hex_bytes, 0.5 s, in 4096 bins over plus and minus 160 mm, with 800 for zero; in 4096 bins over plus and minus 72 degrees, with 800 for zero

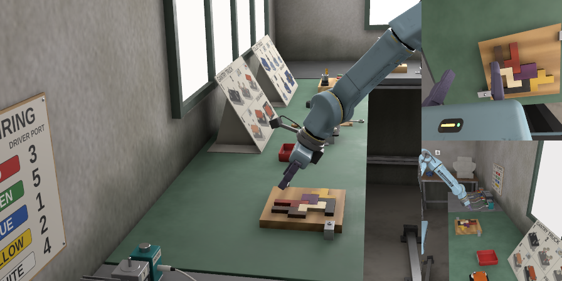R 161 505 1321, -51 85 14, 26 0 96, 72. Base. Camera 638, -2 30 95, 100 5 0

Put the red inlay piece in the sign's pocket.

8F36A361D800800800000800800800
